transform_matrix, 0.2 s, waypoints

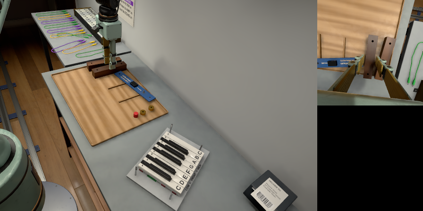R 677 262 72, 0 0 -100, 11 99 0, 48. Base. Camera 142 -604 732, 55 48 -69, 74 -66 13
matrix: -0.994 0.106 -0.002 0.677 0.106 0.994 -0.001 0.262 0.002 -0.001 -1.000 0.072; gripper: 0.048
base: 0.000 0.000 0.000

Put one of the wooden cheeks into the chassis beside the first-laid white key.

matrix: -0.994 0.110 -0.003 0.677 0.110 0.994 -0.003 0.262 0.003 -0.003 -1.000 0.064
